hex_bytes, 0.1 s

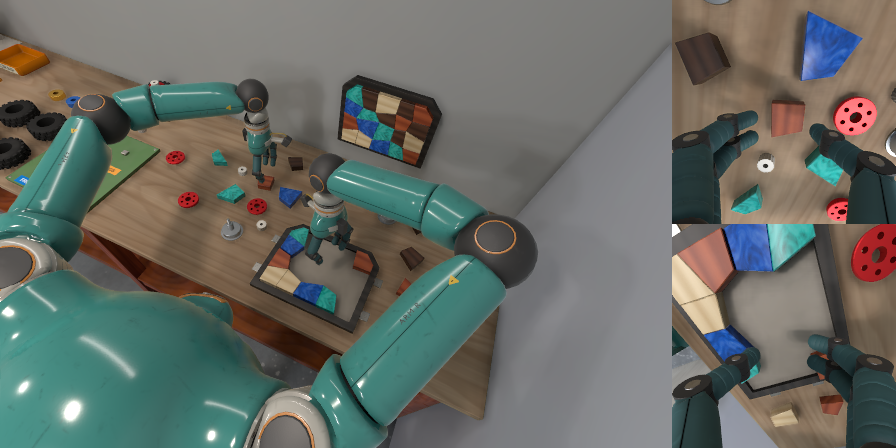R 31 647 383, 6 99 -9, 68 3 73, 48, tips 0 -33 145, 12 32 147, -12 32 147. L -155 670 658, 1 100 0, -19 1 -98, 52, tips 0 35 146, 12 -34 146, -12 -34 147. Base. Camera 1610, 6 81 58, 100 -7 0

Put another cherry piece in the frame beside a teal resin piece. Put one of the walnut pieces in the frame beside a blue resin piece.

7AE9228017FA81884B9F2800800800800800800800800800800800800800800800965800800800800800800800800800800800800
